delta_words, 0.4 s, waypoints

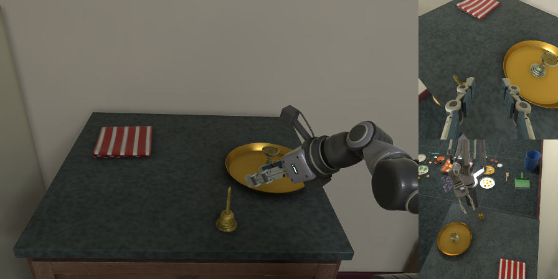R 123 413 568, -51 67 54, 73 0 68, 43. Camera 531, 2 51 86, 100 -4 0

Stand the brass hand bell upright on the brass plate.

R left 30 down 9 near 46 ccw 8 close 12
